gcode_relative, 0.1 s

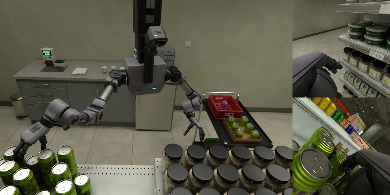R 635 -655 1403, 11 -32 -94, 65 -70 31, 82, tips 15 -1 124, 25 95 126, 5 95 125, -11 40 66, -27 38 60. L 426 254 1136, 41 -38 -83, -67 -74 1, 96, tips 15 12 123, 26 -105 124, 5 -106 125, -16 -106 122, -40 -102 103. Base. Camera 1313 -347 2060, -82 23 -52, 25 97 4

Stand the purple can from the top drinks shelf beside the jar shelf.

T1 G91 G1 X0.2 Y0.2 Z-1.5 A0.0 B0.0 C0.0 S81.8
